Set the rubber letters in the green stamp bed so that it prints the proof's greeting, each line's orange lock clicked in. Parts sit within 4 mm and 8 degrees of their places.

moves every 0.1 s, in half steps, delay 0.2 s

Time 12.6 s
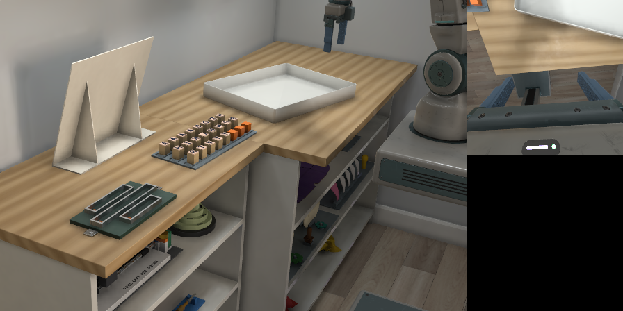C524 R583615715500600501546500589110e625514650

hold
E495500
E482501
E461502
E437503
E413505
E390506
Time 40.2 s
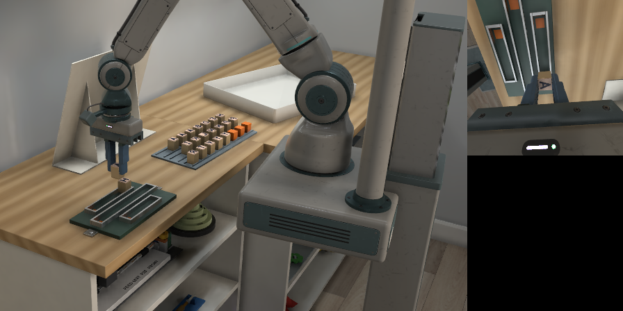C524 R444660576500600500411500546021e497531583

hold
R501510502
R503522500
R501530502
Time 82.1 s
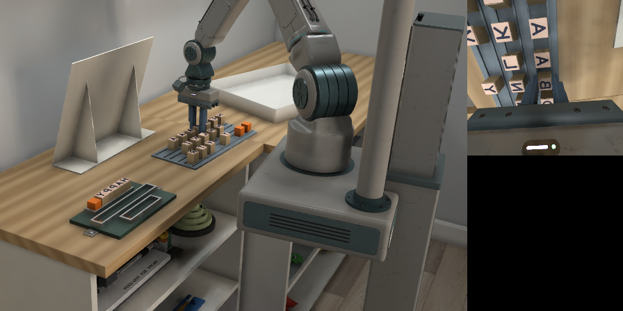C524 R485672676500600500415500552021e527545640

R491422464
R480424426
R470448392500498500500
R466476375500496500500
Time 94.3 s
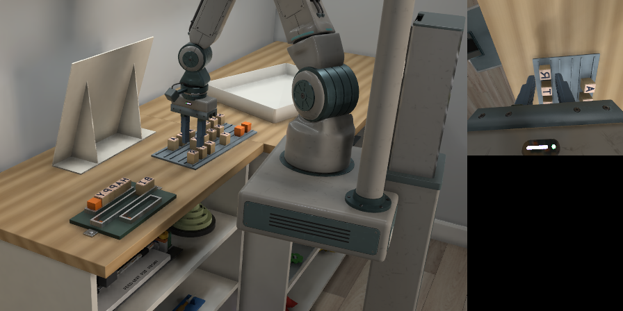C524 R484664630500600501414499551034e523526614

R500500500
hold
R499508498
R499520498500502500500
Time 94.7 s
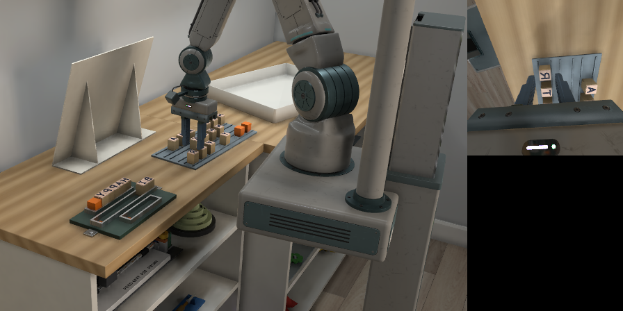C524 R484664630500600501414499551034e522527615

R499530498
R500532500
R502526499
R502518499
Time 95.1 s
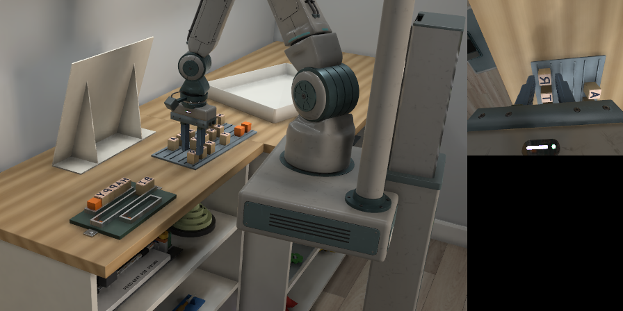C524 R484669630500600501414499552034e519530616

R500508500500500500479
hold
hold
hold
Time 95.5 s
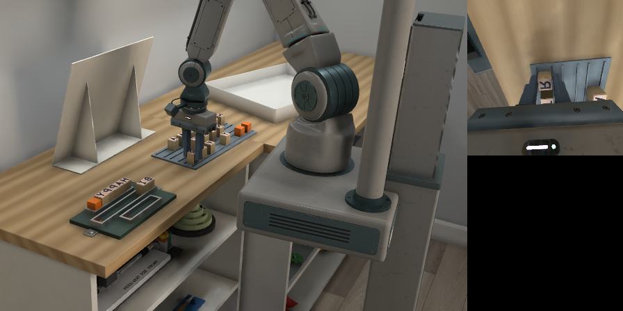C524 R484672630500600501414499551021e516532618

R500484500
R500456500
R492432484
R477422454
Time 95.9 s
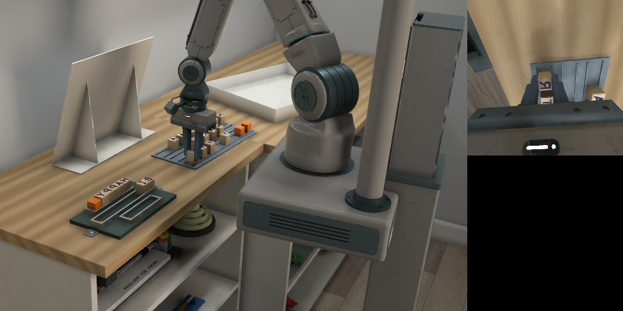C524 R484670630500600501414499551021e516531618

R460434424498498501500
R448462400498496501500
R441486388499496498500
R436496382499496498500
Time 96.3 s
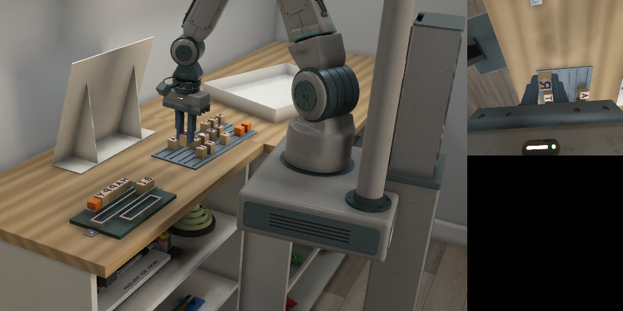C524 R478656618499600501414499551021e524523608

R436500382498496501500
R440502384498496501500
R443506391498496501500
R448514403498496501500
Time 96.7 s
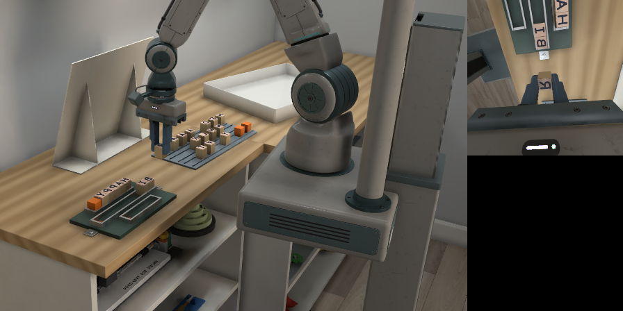C524 R465655594499600500412499548021e515523597

R463522427
R477530457500498500500
R489526481
R496514493
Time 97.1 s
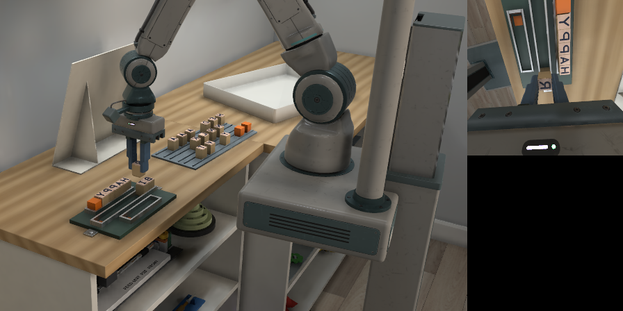C524 R456658575499600500411499546021e505526588

hold
hold
hold
R500510500
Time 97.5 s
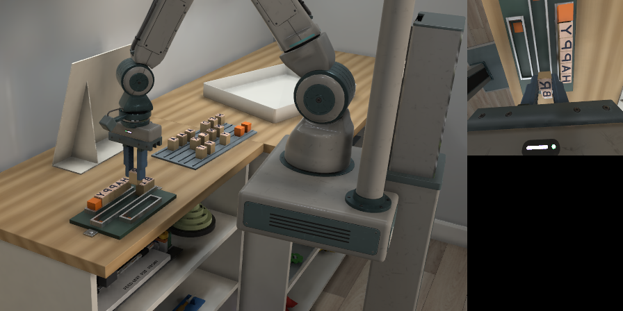C524 R455661574499600500411499546021e501529587

R503522500
R503530500
R501532502
R503530503
R501526504
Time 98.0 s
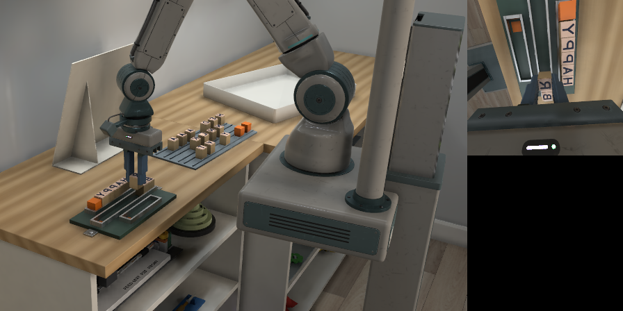C524 R455665574499600500411499546021e499530587

R503520503
R501514502
hold
hold
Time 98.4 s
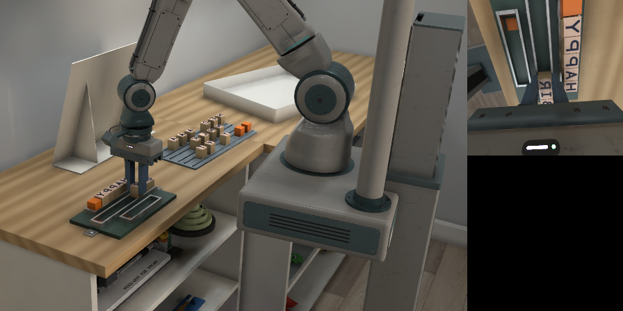C524 R455670574499600500411499546021e495534586

hold
R501500502500500500513
hold
hold
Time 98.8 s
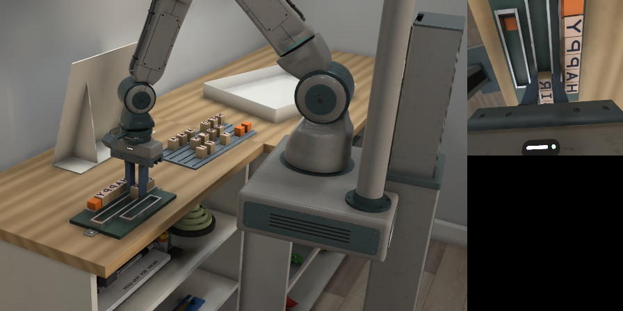C524 R455671574499600500411499546021e494534586

hold
R499486498
R499460498
R510440518
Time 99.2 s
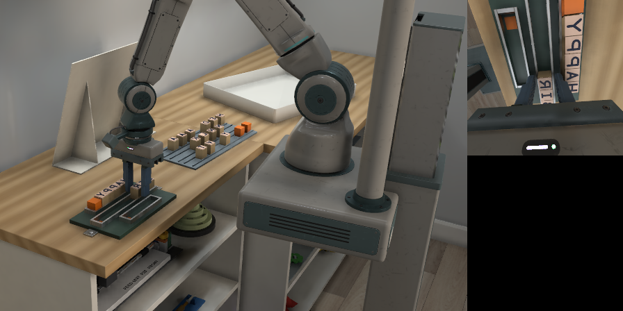C524 R456671574499600500411499546034e494534586

R527432551
R542446579500502500500
R553468599
R557488606499504498500
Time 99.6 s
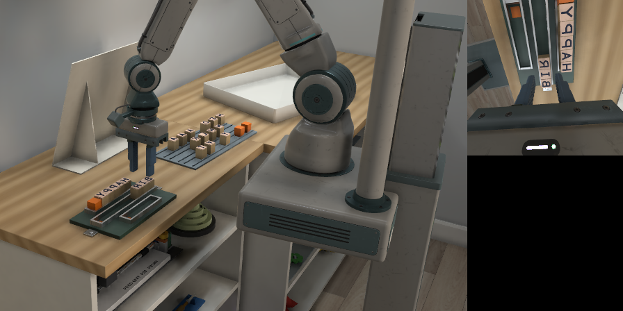C524 R459659581499600500411499546034e504527590

R558498610
R559500612502504499500
R559500612502504499500
R558500610502504499500
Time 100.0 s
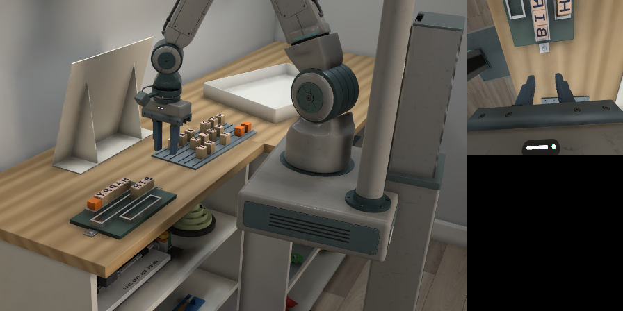C524 R471656604499600499412499548034e516523600

R558502610500504500500
R553510601
R545522585502502499500
R531532563502502499500
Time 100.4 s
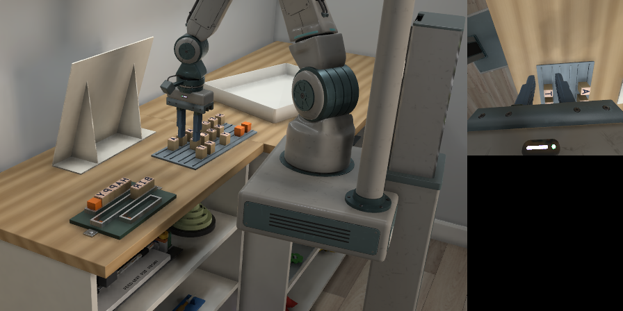C524 R483657627499600500414499551034e526523610

R518536534
R507528515
R503514503
R500502500
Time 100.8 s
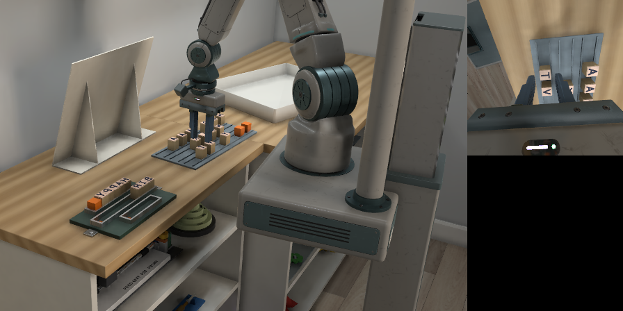C524 R489663638500600500414500551034e528527619

hold
hold
R500514500500502500500
R502528499
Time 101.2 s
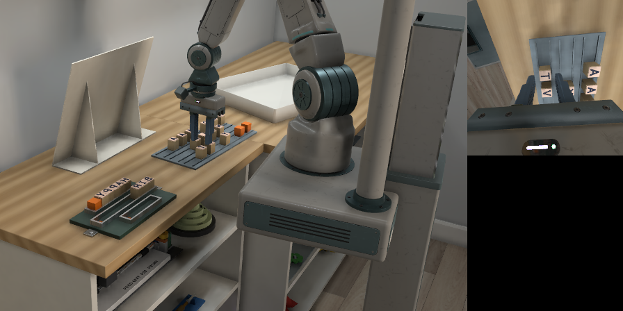C524 R489664638500600500414500551034e527528620

R502534499
R500530500
R500522500
R500514500501500502479
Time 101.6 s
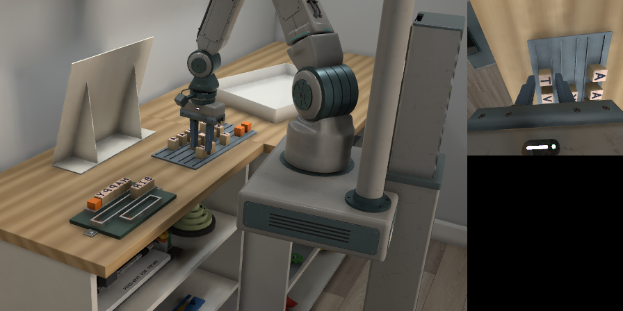C524 R490670638500600500415500552034e524531622

hold
hold
hold
R500498500
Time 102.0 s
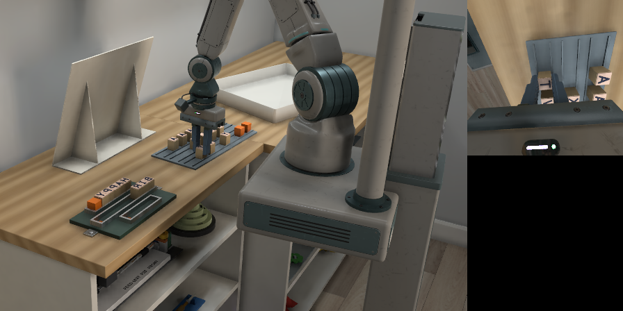C524 R490672638499600501415499552021e521533623

R500472500
R498442494
R484424469
R466424437
R449448407499498498500
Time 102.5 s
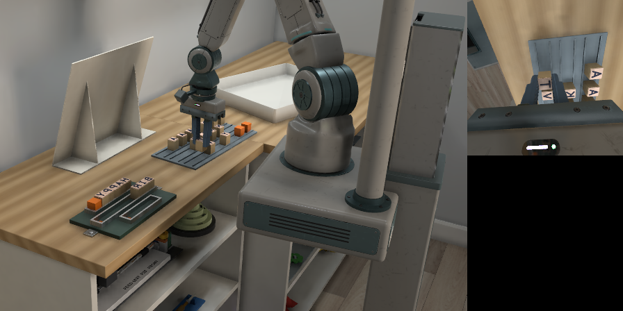C524 R489664637499600501415499552021e525529620

R442476390499496498500
R437494383500494500500
R437498381
R437500381498496501500
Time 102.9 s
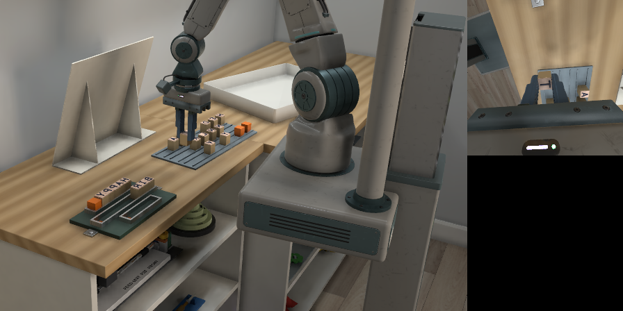C524 R478655617500600501414499551021e525522607

R437502381497496500500
R436502382497496500500
R437502383500496500500
R444510395
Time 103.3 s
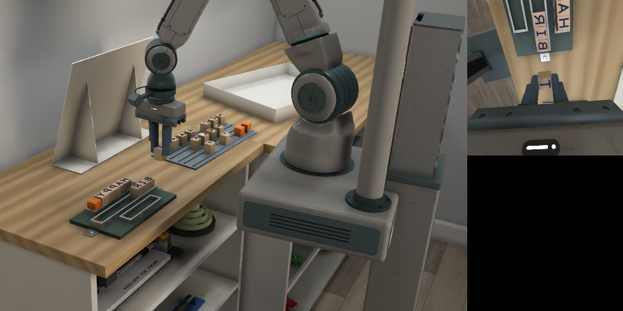C524 R465655592500600500412499548021e515523597

R453518412498496501500
R469526440498498501500
R483530467
R493520488
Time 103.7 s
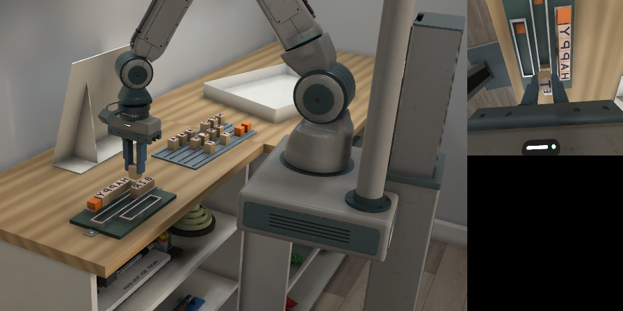C524 R454658571499600500411499546021e504527587

R497508497
hold
hold
R500510500
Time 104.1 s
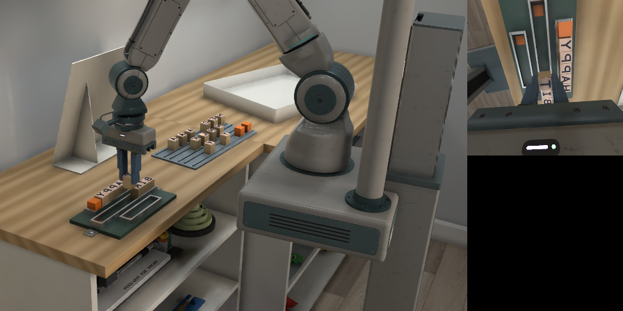C524 R452661568499600500411499546021e499530585

R503522500500498500500
R503530500
R501532502
R501528504
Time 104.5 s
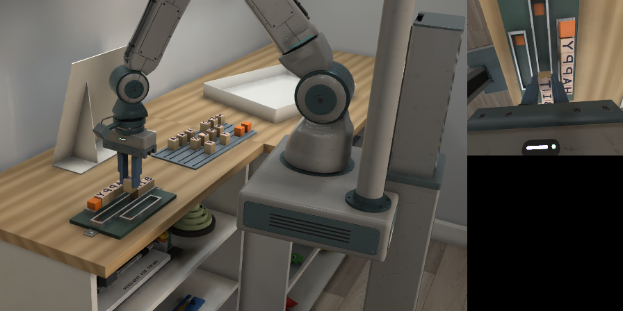C524 R453664568499600500411499545021e498531584

R504526505
R503520503
R501514502
R500508500
